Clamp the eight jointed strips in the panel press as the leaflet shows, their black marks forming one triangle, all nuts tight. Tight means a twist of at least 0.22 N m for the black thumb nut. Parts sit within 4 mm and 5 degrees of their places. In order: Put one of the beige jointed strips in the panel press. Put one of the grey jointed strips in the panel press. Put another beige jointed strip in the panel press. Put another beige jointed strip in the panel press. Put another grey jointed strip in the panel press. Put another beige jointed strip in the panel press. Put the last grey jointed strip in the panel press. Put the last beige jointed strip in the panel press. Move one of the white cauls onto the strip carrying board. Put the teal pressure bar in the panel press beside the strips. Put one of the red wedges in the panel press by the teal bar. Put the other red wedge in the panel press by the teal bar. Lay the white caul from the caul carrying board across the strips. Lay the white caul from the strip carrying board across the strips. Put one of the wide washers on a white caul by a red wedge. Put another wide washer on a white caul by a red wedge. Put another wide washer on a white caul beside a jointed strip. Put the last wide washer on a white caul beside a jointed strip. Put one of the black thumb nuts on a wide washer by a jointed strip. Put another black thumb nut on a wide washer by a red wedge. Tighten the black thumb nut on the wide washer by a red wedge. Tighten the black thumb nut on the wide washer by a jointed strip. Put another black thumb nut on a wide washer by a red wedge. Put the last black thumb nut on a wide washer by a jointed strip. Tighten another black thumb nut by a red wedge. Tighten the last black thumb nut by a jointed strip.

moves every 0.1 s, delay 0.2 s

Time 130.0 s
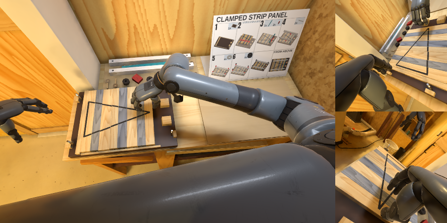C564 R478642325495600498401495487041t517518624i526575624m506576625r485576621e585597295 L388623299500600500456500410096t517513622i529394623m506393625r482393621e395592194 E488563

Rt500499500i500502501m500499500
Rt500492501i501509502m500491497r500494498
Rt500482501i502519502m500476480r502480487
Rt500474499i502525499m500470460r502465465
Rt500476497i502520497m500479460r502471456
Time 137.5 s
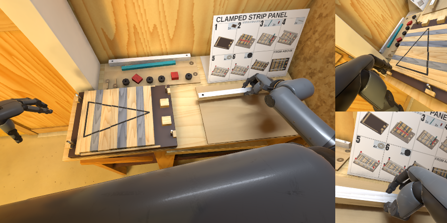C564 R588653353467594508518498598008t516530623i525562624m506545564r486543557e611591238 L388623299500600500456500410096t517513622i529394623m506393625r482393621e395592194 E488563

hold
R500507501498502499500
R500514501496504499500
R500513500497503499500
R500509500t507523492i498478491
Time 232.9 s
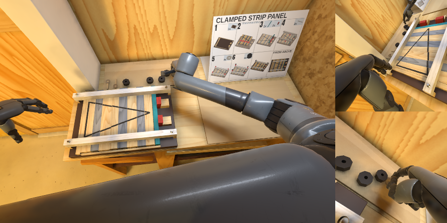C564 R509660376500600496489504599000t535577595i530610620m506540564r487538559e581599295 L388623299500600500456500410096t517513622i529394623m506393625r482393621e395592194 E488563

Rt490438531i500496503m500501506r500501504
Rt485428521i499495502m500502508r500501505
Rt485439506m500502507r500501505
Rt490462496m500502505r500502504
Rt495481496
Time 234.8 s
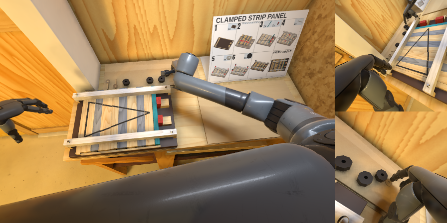C564 R509660376500600496489504599071t517487622i529605623m506543575r487540566e581600295 L388623299500600500456500410096t517513622i529394623m506393625r482393621e395592194 E488563

R517476526501501500500t500511501i499484497
R529491543502502500500t500512500i499488492
R533503551502502501500t499512494i499488485
R531514548502502501500t500512488i499489488
R520525530t500512485i499490492
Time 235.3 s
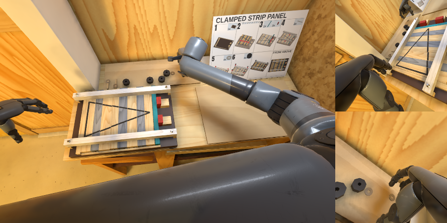C564 R518652390500600498491502600047t517501623i527584619m506543575r487540566e582595299 L388623299500600500456500410096t517513622i529394623m506393625r482393621e395592194 E488563

R508532511t500511489i500497498
R501522500t500510495i500496500
R500508498t500503501i499495499m500500499r500500499
Rt500501499i500498500m500501500r500500501
Rt500501498i500498499r500500501
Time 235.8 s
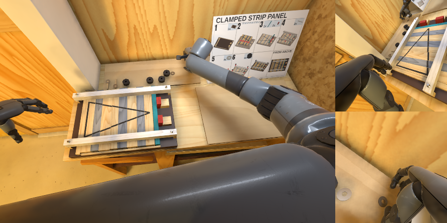C564 R525663401499600499492500600023t517519608i526573609m506543575r487540566e576595302 L388623299500600500456500410096t517513622i529394623m506393625r482393621e395592194 E488563

Rt501509496i500492497m500500498r500500498
Rt500501499i500500501m500499500r500500499
R499493500t500500501i500503501r500500501
R499482500500498500500m500500501r500500501e509492503
R499483499500493500500r500500501
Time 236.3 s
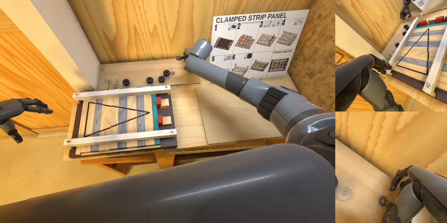C564 R525664401499600500492500600015t518524606i526566607m506544574r487540565e575595302 L388623299500600500456500410096t517513622i529394623m506393625r482393621e395592194 E488563

R499497497500485500500
R498510497500482500500
R498514498500486500500
R499512499500492500500
hold
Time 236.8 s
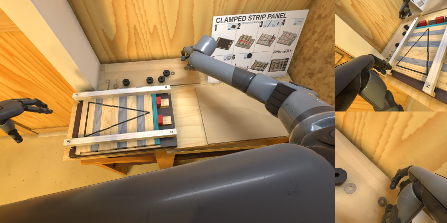C564 R524661400499600500472500596020t517521608i526571609m506544575r487540567e580592303 L388623299500600500456500410096t517513622i529394623m506393625r482393621e395592194 E488563

R500500500500499500500
R500499500
hold
R500502500
R500504500
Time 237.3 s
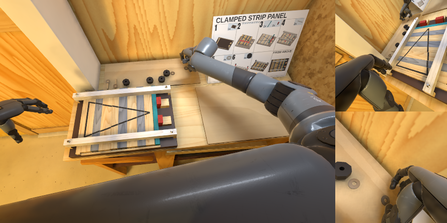C564 R524663399499600500467500594020t517521608i526571609m506544575r487540567e579592304 L388623299500600500456500410096t517513622i529394623m506393625r482393621e395592194 E488563

R500505500
R501506500
R500506500
R500506500
R500505500
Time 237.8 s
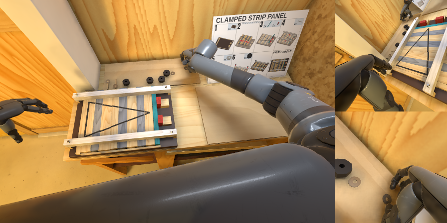C564 R524666400499600499467500594020t517521608i526571609m506544575r487540567e579592303 L388623299500600500456500410096t517513622i529394623m506393625r482393621e395592194 E488563

R500504500
R500503500
R500503500
R500503500
R500500500
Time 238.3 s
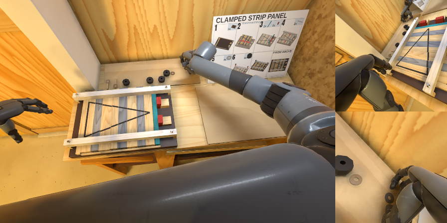C564 R524668400499600499467500594020t517521608i526571609m506544575r487540567e577593303 L388623299500600500456500410096t517513622i529394623m506393625r482393621e395592194 E488563

hold
hold
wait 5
R500501499
R501501499499500500500
Rt500503500i500498500
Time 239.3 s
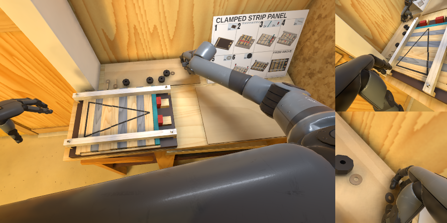C564 R524668400499600500467500594020t517521608i526571609m506544575r487540567e577593303 L388623299500600500456500410096t517513622i529394623m506393625r482393621e395592194 E488563

R500501500500500500500t500505500i500495500
hold
Ri500496500
Ri500496500
Rt500501500i500496500
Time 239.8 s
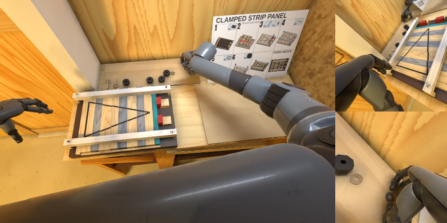C564 R524669399499600499467501594013t517526607i526567609m506544575r487540567e577593304 L388623299500600500456500410096t517513622i529394623m506393625r482393621e395592194 E488563

Rt500502500i500496500
Rt500503500i500496500
Rt500504500i500496500
Rt500499500i500500501
Rt500501499i500498499m500500499r500500499
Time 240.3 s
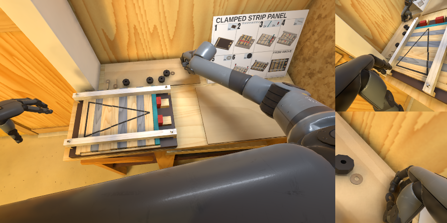C564 R524669399499600499467501594009t517528607i525562609m506544575r487540567e577593304 L388623299500600500456500410096t517513622i529394623m506393625r482393621e395592194 E488563

Rt501503499i500497498m500500497r500500497
R501500500
R501497500i500496499m500500497r500500497
R500493501m500500497r500500497
R500489501t501504498m500500497r500500497
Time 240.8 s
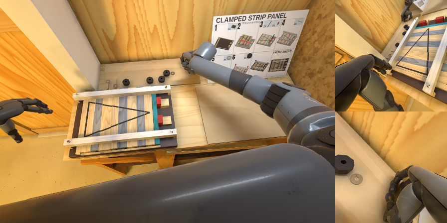C564 R524668399499600499467501594009t517528608i525562609m506544572r487540564e577593303 L388623299500600500456500410096t517513622i529394623m506393625r482393621e395592194 E488563

R499485498i500496498m500500497r500500497
R492481487500499500500
R483478474500498500500m500500497r500501498
R477479462500498500500
R472480455500497500500
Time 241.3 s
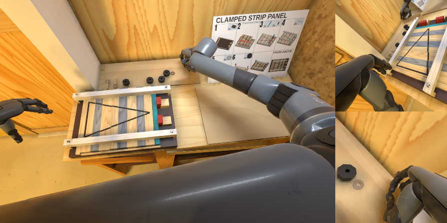C564 R522661396499600499466500594008t517528608i525562609m506544568r487540560e581592302 L388623299500600500456500410096t517513622i529394623m506393625r482393621e395592194 E488563

R470481452499497500500t500504499m500501499r500501499
R470482452499497500500
R470482453499497500500e506504491
R471483455499497500500e503504493
R477488463e500505494
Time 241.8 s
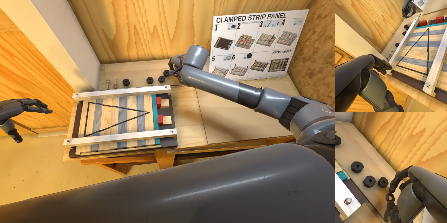C564 R508651374499600499462500592009t517528608i525562609m506545565r487542559e588595294 L388623299500600500456500410096t517513622i529394623m506393625r482393621e395592194 E488563

R483493473
R491497486500499500500
hold
hold
hold
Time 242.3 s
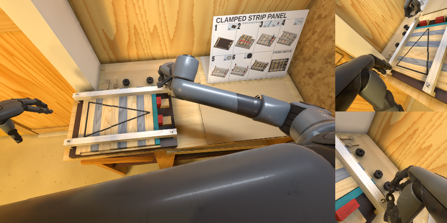C564 R498645356499600500459500591009t516528608i525561609m506545565r487542558e589597291 L388623299500600500456500410096t517513622i529394623m506393625r482393621e395592194 E488563

hold
R499502500
R499505500
R499506500
R500506500
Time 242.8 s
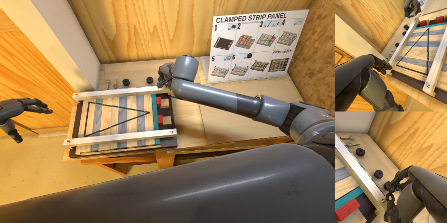C564 R497645357499600499459500591009t516528608i525561609m506545565r487542558e588597291 L388623299500600500456500410096t517513622i529394623m506393625r482393621e395592194 E488563

R500506500
R500506500
R500505500
R500503500
R500502500t502504498
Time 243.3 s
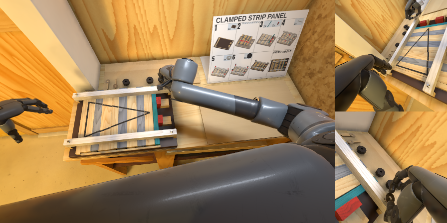C564 R497649357499600499459500591009t516528608i525561609m506545565r487542558e588598291 L388623299500600500456500410096t517513622i529394623m506393625r482393621e395592194 E488563

R500501501
hold
hold
R500500500
hold
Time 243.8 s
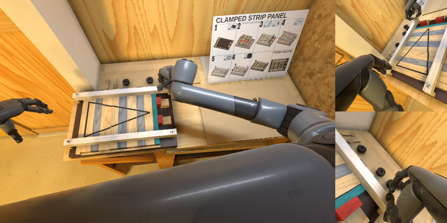C564 R497650357499600499459500591009t517528608i525562609m506545565r487542558e587599290 L388623299500600500456500410096t517513622i529394623m506393625r482393621e395592194 E488563

R500501499
hold
hold
hold
R500501500
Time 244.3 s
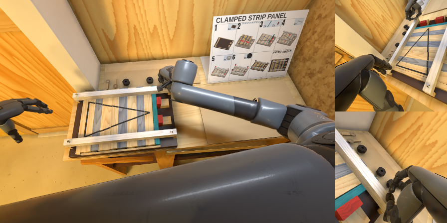C564 R497650357499600499459500591009t517528608i525562609m506545565r487542558e587599290 L388623299500600500456500410096t517513622i529394623m506393625r482393621e395592194 E488563

R500503500
R500505500
R500504500
R500502500
hold
hold
